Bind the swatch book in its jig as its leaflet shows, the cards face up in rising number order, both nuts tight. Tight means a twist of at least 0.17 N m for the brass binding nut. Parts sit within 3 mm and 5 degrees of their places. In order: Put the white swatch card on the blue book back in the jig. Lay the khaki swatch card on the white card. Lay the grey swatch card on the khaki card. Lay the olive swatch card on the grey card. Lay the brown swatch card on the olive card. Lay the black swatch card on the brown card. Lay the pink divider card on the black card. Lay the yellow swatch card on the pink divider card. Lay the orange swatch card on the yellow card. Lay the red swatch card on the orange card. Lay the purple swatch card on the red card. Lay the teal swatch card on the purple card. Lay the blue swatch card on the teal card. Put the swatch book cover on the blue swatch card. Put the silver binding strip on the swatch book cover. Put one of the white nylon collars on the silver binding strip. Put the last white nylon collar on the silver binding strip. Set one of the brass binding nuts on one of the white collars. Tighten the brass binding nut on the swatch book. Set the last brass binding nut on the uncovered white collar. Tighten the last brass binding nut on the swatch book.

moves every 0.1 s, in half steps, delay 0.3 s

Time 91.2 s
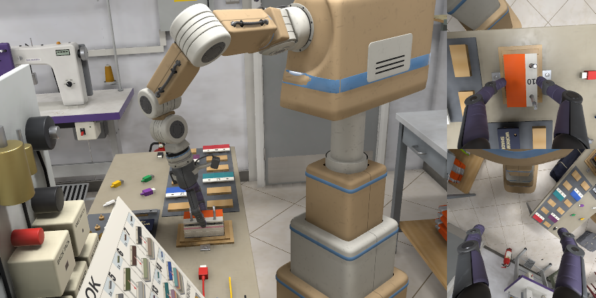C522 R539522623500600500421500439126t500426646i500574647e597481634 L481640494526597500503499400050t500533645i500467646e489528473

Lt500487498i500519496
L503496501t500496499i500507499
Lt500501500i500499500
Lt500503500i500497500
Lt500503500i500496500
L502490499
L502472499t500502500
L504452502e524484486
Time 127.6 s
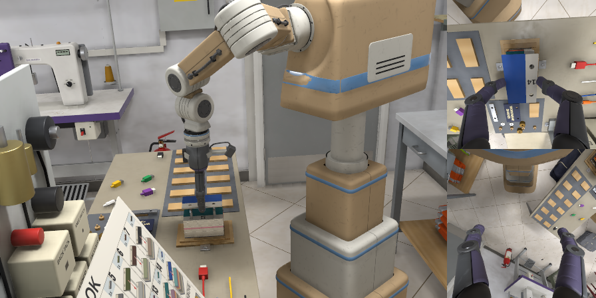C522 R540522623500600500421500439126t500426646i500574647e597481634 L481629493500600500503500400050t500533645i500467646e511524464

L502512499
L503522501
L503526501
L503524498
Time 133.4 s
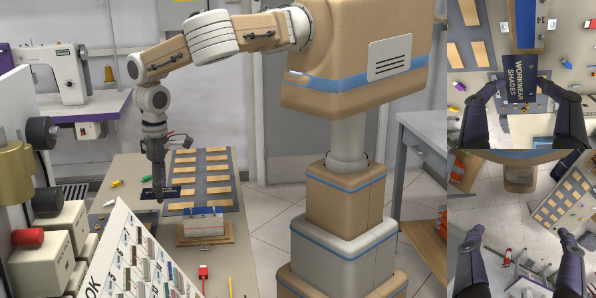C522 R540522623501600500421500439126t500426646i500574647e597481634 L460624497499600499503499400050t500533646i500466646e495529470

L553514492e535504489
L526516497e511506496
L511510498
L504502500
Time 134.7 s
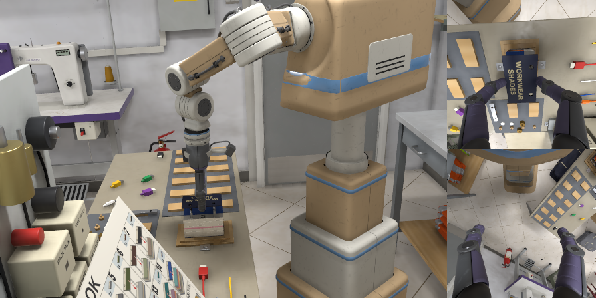C522 R540522623500600500421500439126t500426646i500574647e597481634 L481628493500600500503500400050t500533646i500466646e513528463

L502504499
L503506501
L503512501
L502518499
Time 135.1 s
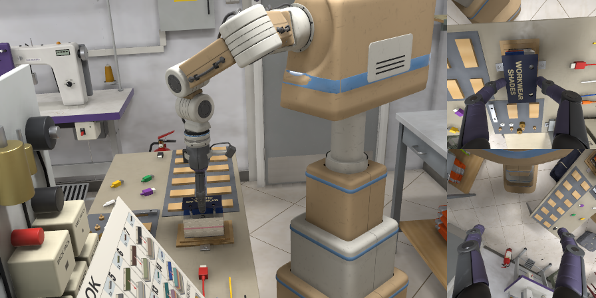C522 R540522623500600500421500439126t500426646i500574647e597481634 L481629493500600500503500400050t500533646i500466646e513528463

L503520498
L504518500
L503512501
hold
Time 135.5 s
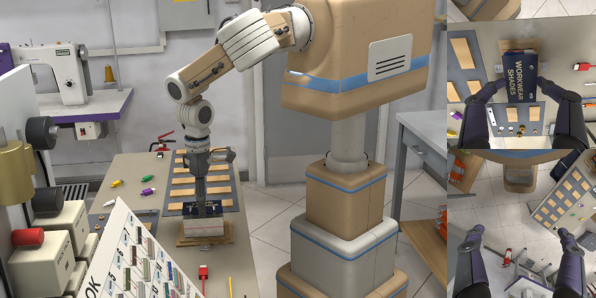C522 R540522623500600500421500439126t500426646i500574647e597481634 L481633493500600500503500400050t500533646i500466646e512530463

hold
hold
Lt500486497i500521495
Lt500498502i500508501
Lt500520505i500487505
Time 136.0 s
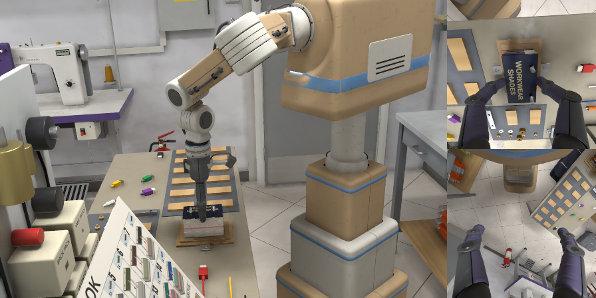C522 R540522623500600500421500439126t500426646i500574647e597481634 L481635493500600500503500400050t500533646i500466646e511532463

Lt500535502i500467502
Lt500535498i500461498
Lt500523496
Lt500507498
Lt500504499
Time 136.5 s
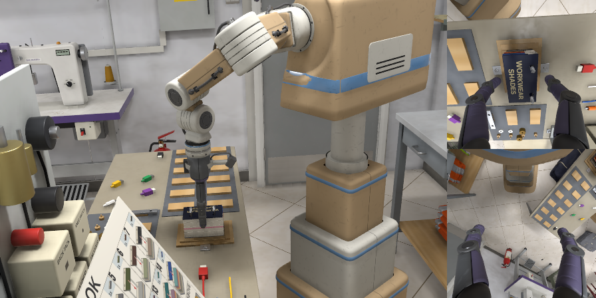C522 R540522623500600500421500439126t500426646i500574647e597481634 L481635493500600500503500400095t500559650i500446651e511532463

Lt500502499
L501486502t500490499i500512500
L499466503i500512500
L480460514t500489499i500511499
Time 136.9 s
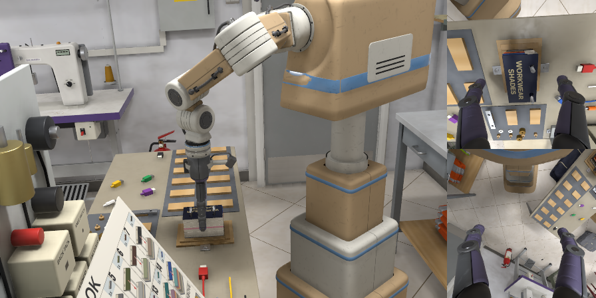C522 R540522623500600500421500439126t500426646i500574647e597481634 L481635493500600500503500400126t500573647i500427647e511532463

L450470529t500493499i500510499e452502514
L422488545502500499500t500494500i500511500
L408508553t500495500i500512500
L403520559500498500500t500494500i500513499
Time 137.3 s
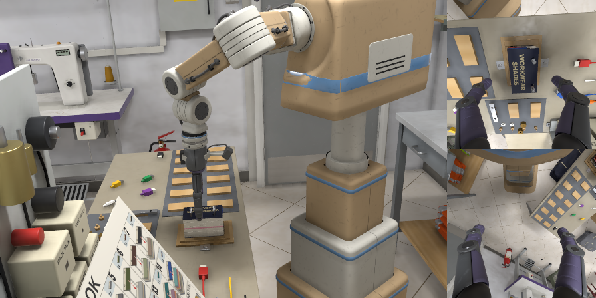C522 R540522623500600500421500439126t500426646i500574647e597481634 L478629495500600500503500400105t500561646i500440647e510529463

L401522560t500493500i500512495
L406526557t500492500i500512489
L413534553t500492500i500513486
L428542544t500492497i500511489
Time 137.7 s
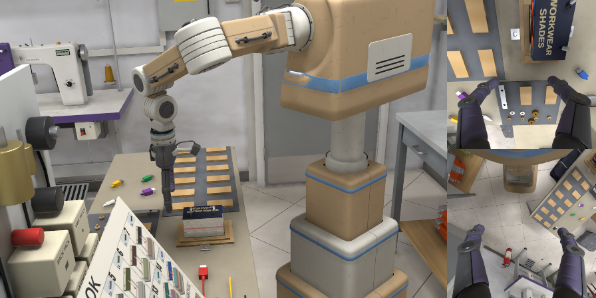C522 R539522623500600500421500439126t500426646i500574647e597481634 L457632507501600500504500400083t500554646i500454646e491533472

L448544530t500492493i500510494
L470536515t500492490i500509498
L486522508t500488487i500506499
L498508501t500489490i500505499
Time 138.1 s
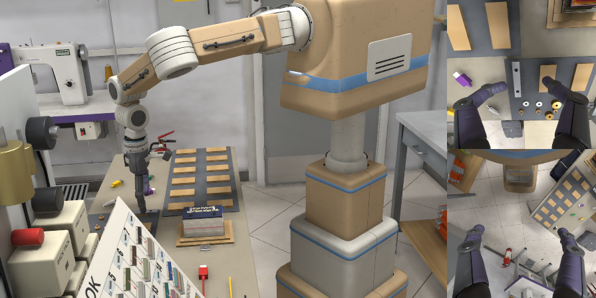C522 R539522623500600500421500439126t500426646i500574647e597481634 L440641518501600500504500400057t500543645i500470632e473538487

L502502499501498502500t500492494i500505500
Lt500495498
Lt500495500
Lt500495500
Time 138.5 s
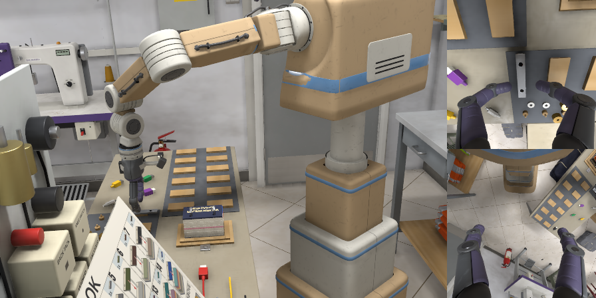C522 R540522623500600500421500439126t500426646i500574647e597480634 L436645519501600500504500400036t500530631i500477630e469541493

Li500502499
Lt500495498i500506497
Lt500500499i500502499
Lt500496499i500506498
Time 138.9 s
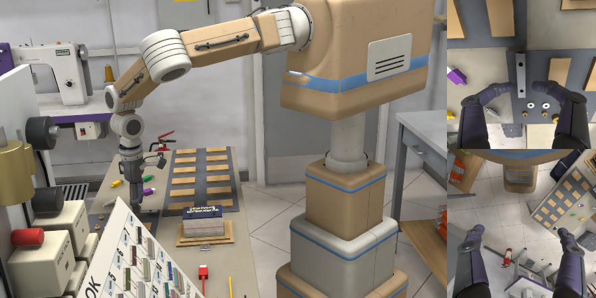C522 R540522623500600500421500439126t500426646i500574647e597481634 L436646519500600501505501400026t500524630i500481631e469541493

Lt500498501i500497501
Lt500497500i500502500
Lt500500501i500496502
hold
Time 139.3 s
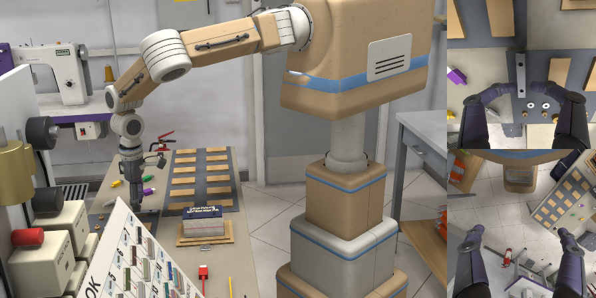C522 R540522623500600500421500439126t500426646i500574647e597481634 L436646519500600501505501400019t500521629i500485629e469541492

hold
L504506500498502501500
L505516501
L505518501
L504516500
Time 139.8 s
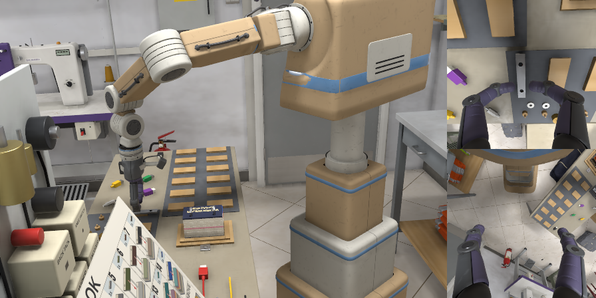C522 R540522623500600500421500439126t500426646i500574647e597481634 L436646519500600501505501400021t500520630i500482631e469541492

L503510498
L503504501
L503500501
hold
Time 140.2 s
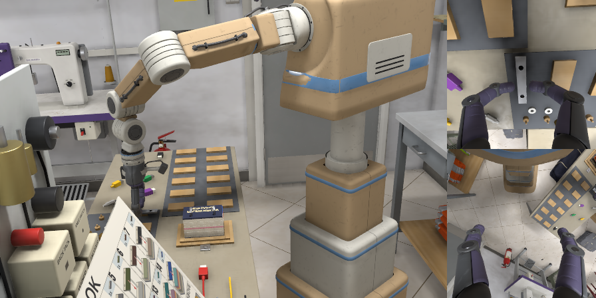C522 R539522623500600500421500439126t500426646i500574647e597481634 L436650520500600500504500400021t500520630i500482631e468542494

hold
Lt500494500i500505500
hold
Li500505500
Lt500497500i500505500
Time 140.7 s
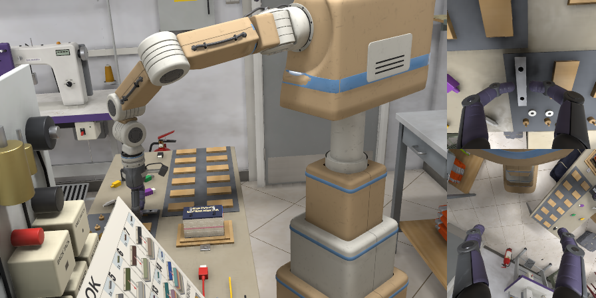C522 R540522623500600500421500439126t500426646i500574647e597481634 L436651520500600500504500400021t500520630i500482631e468542495

Lt500501499i500502499
Lt500499498i500505497
L504492500
L503472498t500497499i500505498
L503448498
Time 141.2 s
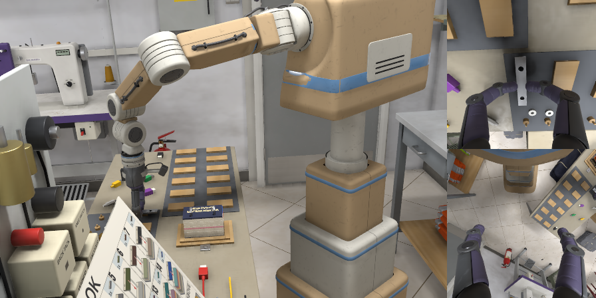C522 R540522623500600500421500439126t500426646i500574647e597481634 L436651520500600500504500400012t500515630i500487631e468542495

L505418497t500496499i500505498
L513396495t500495498i500507497
L544404472500502500500t500494497i500508496e546484443
L577430450e568480426
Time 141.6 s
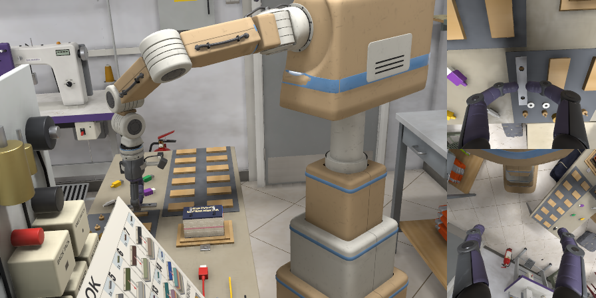C522 R539522623500600500421500439126t500426646i500574647e597481634 L437643519500600500504500400010t500515630i500488630e469541492

L599462435e578466431
L607482426
L610494427
L609498429
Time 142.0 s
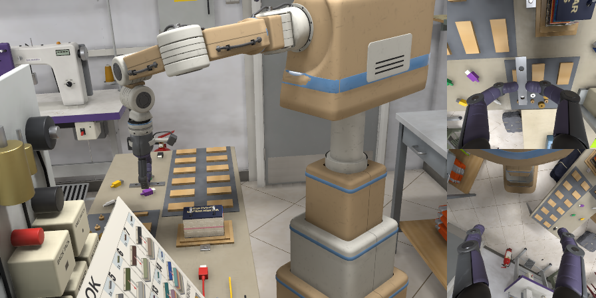C522 R540522623501600500421500439126t500426646i500574647e597481634 L447626512498600500503500400010t500514630i500488631e480536479

L604500432e605480457
L587504442e591492470
L560514460
L535520480
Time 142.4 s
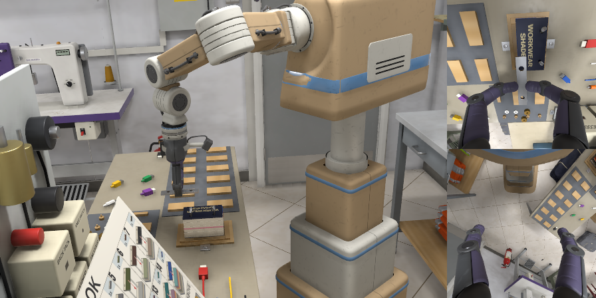C522 R540522623501600500421500439126t500426646i500574647e597481634 L470625497499600500503500400010t500514630i500488631e501528466

L516514491
L505504497
L503498501
hold
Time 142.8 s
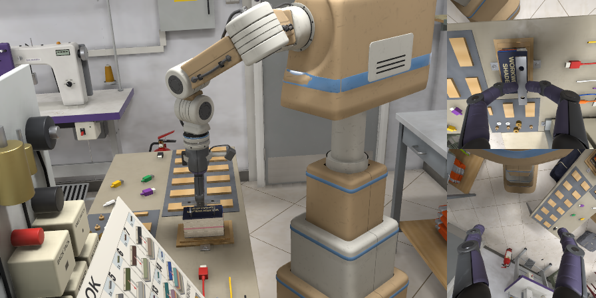C522 R540522623500600500421500439126t500426646i500574647e597481634 L481629489499600500503500400010t500514630i500488631e516528462

hold
hold
L502498499
L502502499
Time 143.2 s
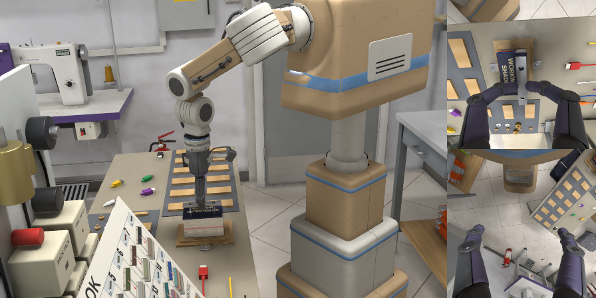C522 R540522623500600500421500439126t500426646i500574647e597481634 L481629489500600500503500400010t500514630i500488631e516528462

L501506502500502500500
L503508501
L503508501
L502508499
L502508499
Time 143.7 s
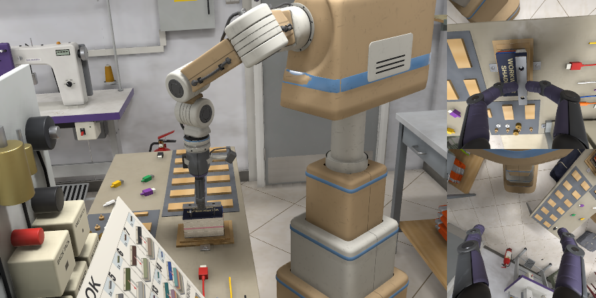C522 R540522623500600500421500439126t500426646i500574647e597481634 L481631489500600500503500400010t500514630i500488631e515528462

L503508501501500502500
L503510501
L504510500
L503508501
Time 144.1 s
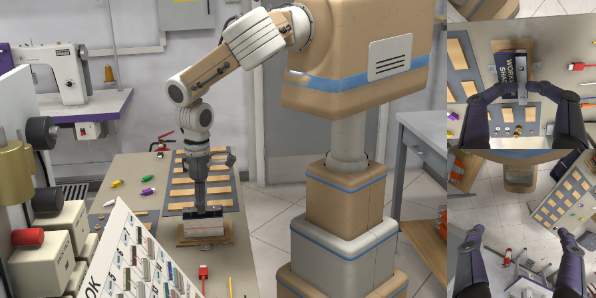C522 R540522623500600500421500439126t500426646i500574647e597481634 L481633489500600500503500400010t500514630i500488631e514530462

L503504501
hold
L503498498
hold
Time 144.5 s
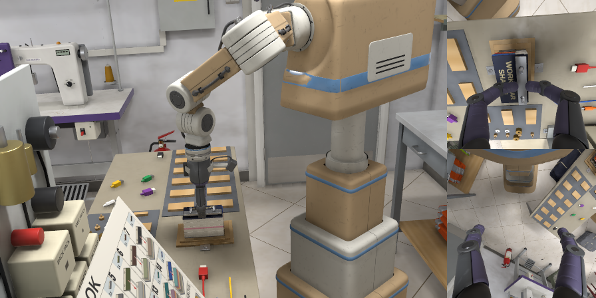C522 R540522623500600500421500439126t500426646i500574647e597481634 L481636489499600500503500400010t500514630i500488631e514531462

L503498501
hold
Lt500496497i500506497
Lt500499499i500502499
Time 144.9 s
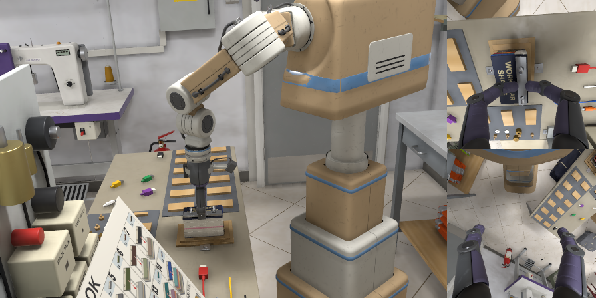C522 R540522623500600500421500439126t500426646i500574647e597481634 L481636489499600500503500400010t500514630i500488631e514532462

Lt500501500i500499500
Lt500503500i500497500
Lt500506500i500494500
Lt500504500
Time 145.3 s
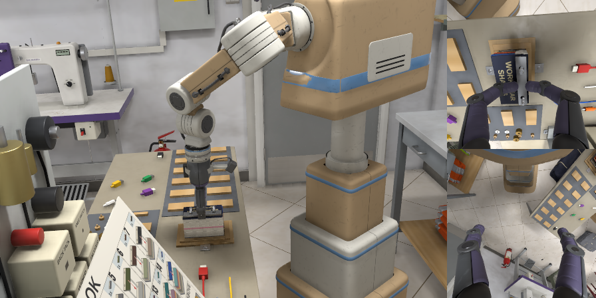C522 R540522623500600500421500439126t500426646i500574647e597481634 L481636489499600500503500400010t500514630i500488631e514532462

Li500496500
hold
L502494499
L500474500
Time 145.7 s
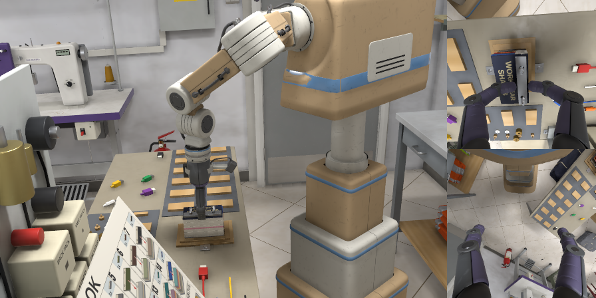C522 R540522623500600500421500439126t500426646i500574647e597481634 L481636489499600500503500400019t500519630i500483631e514532462

L490454503500496500500
L456458512500484500500e468488509
L417474521500472500500e432510519
L388498526500464500500e402526534
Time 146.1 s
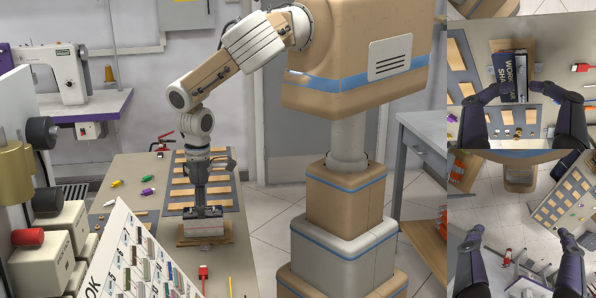C522 R540522623500600500421500439126t500426646i500574647e597481634 L481634489499600500502500400021t500519630i500481631e514530462

L378516529500462500500e393528544
L376522530500462500500e395532554
L379522531498460501500
L379524531498460501500
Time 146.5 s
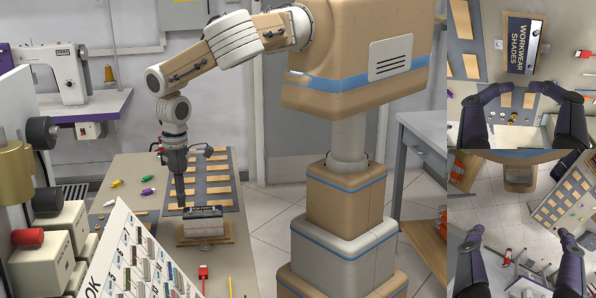C522 R540522623500600500421500439126t500426646i500574647e597481634 L465629493500600500520501402021t500519630i500481631e502531466

L383528529499462503500
L394538525499468503500
L413546518498476504500
L446542511498486504500
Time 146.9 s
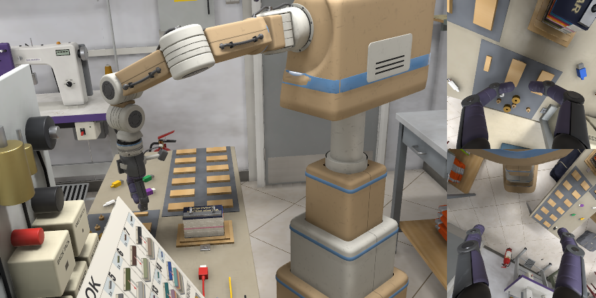C522 R539522623500600500421500439126t500426646i500574647e597481634 L438635500501600501548500412021t500519630i500481631e480537480

L471534505
L490518499
L499506498499500503500
hold
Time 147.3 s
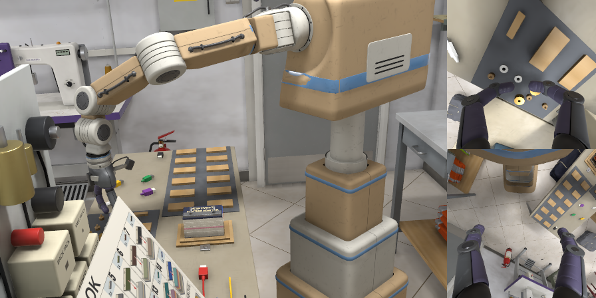C522 R539522623500600500421500439126t500426646i500574647e597481634 L419644505501600501563500423021t500519630i500481631e465543500

hold
hold
L503504498
L503514498500498500500
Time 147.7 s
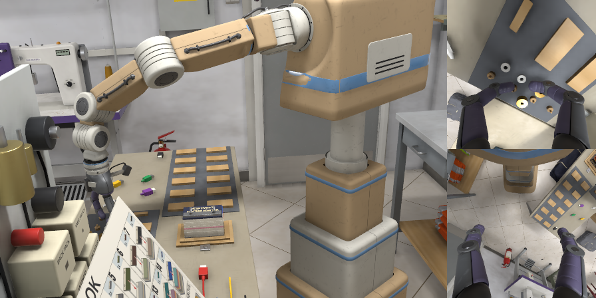C522 R540522623500600500421500439126t500426646i500574647e597481634 L417648505500600500564500423021t500519630i500481631e464546503

L505518497
L504516500
L504510500
L504502500
hold
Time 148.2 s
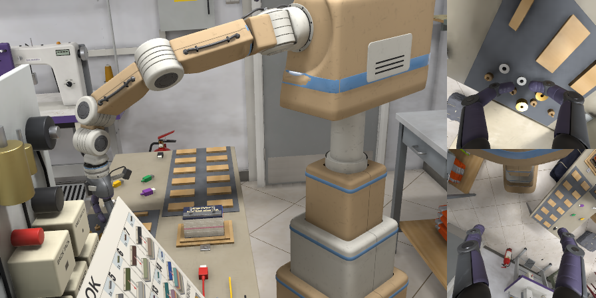C522 R540522623500600500421500439126t500426646i500574647e597481634 L417651504500600500565500424021t500519630i500481631e464547504

hold
hold
hold
hold
hold
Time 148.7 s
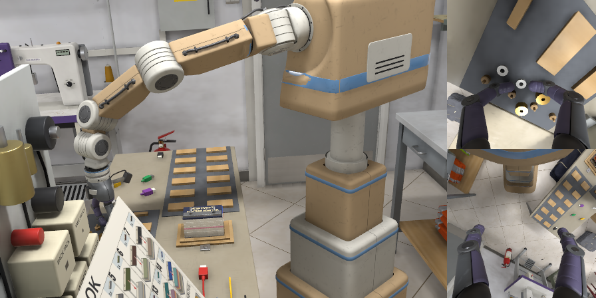C522 R540522623500600500421500439126t500426646i500574647e597481634 L417653504500600500565500424021t500519630i500481631e463549505

hold
Lt500494500i500505500
hold
Lt500494500i500505500
Li500505500
Lt500502500i500501500
L505496501t500500499i500503498
Lt500499498i500505497
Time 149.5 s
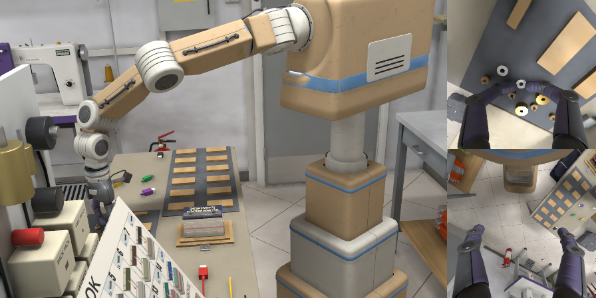C522 R540522623500600500421500439126t500426646i500574647e597481634 L417653504500600500565500424011t500513630i500486631e463549505

Lt500497498i500506497
hold
Lt500496498
hold
hold
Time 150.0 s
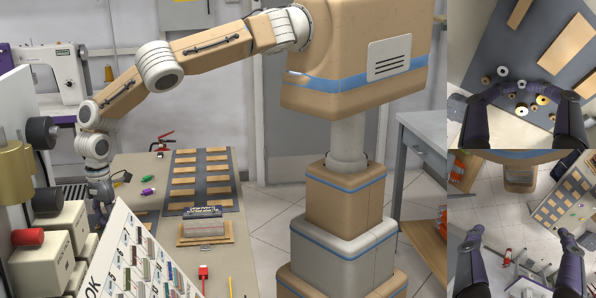C522 R540522623500600500421500439126t500426646i500574647e597481634 L417653504500600500565500424011t500514630i500487630e463548505

L504474500
L504448500
L503422498
L508402498500502500500
L534400491500516500500
L565410485499530498500
